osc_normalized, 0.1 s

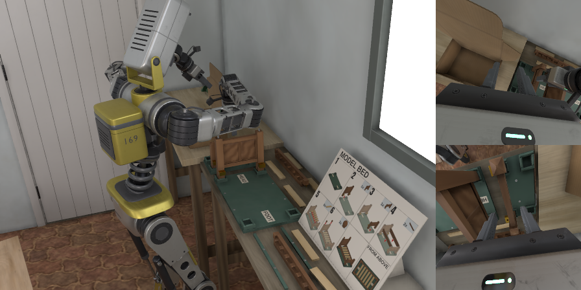R 439 113 162, 0 1 -100, 29 96 1, 50. L 441 299 315, 64 -6 -76, -9 -100 0, 38. Base. Camera -493 -1311 933, 46 77 -44, 84 -54 -6

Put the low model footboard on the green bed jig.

[-0.003, -0.001, -0.073, -0.002, -0.001, 0.005, 0.08, 0.000, 0.000, 0.000, 0.000, 0.000, 0.000, 0.31, 0.000, 0.000, 0.000]
